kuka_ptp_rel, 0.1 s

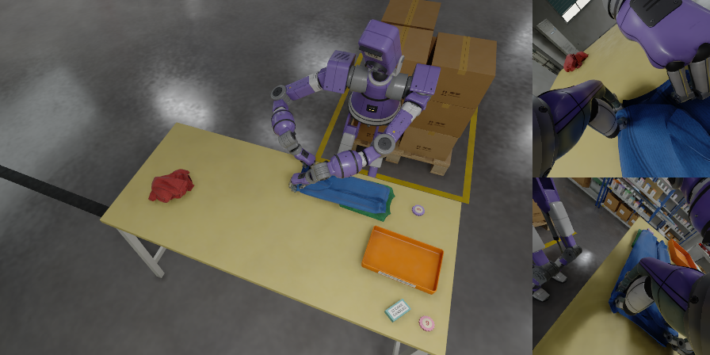R joints 39 61 -26 110 92 -72 -66, 374 -231 16, 0 0 -100, 0 100 0, 2, tips 16 42 121, 20 58 123, 4 61 124, -13 60 122. L joints 92 -13 -81 42 89 -53 -45, 506 -230 15, 0 0 -100, 0 100 0, 1, tips 17 -45 119, 21 -60 124, 4 -61 123, -12 -61 122. Torso joints 422. Base. Camera 1453 47 1432, -54 -26 -80, -37 93 -5

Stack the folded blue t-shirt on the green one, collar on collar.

R: PTP_REL {A1 -0.08, A2 0.00, A3 -0.04, A4 0.26, A5 -0.14, A6 0.10, A7 0.24}
R: GRIP(0.0)
R: SET_thumb({thumb_x -0.1, thumb_y 2.4, thumb_z -0.6})
R: SET_middle({middle_x 0.0, middle_y -2.0, middle_z -0.3})
R: SET_ring({ring_x 0.0, ring_y -1.3, ring_z 0.1})
L: PTP_REL {A1 -0.06, A2 0.28, A3 -0.05, A4 0.42, A5 -0.08, A6 0.04, A7 0.17}
L: GRIP(0.0)
L: SET_thumb({thumb_x 0.0, thumb_y -2.6, thumb_z -0.8})
L: SET_index({index_x 0.1, index_y 1.4, index_z 0.2})
L: SET_middle({middle_x 0.0, middle_y 1.5, middle_z 0.4})
